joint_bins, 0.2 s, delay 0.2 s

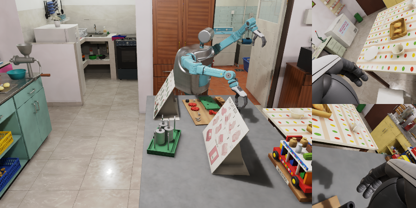R joints 107 50 -100 55 82 -54 24, 678 -467 128, 0 0 -100, 97 -24 0, 30, tips 15 24 125, 24 69 125, 6 69 125. L joints 145 57 -93 92 95 -95 35, 493 328 406, 0 0 -100, -100 0 0, 69, tips 15 -5 125, 24 -89 126, 7 -89 126. Torso joints 265. Base. Camera 1229 -2080 854, -58 71 -41, 78 63 -1

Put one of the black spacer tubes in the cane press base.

123 129 128 129 126 133 130 80 128 128 128 128 128 128 128 128 128 128 128 128 128 128 128 128 183 128 128 128 128 128 128 128 128 128 128 128 128 128
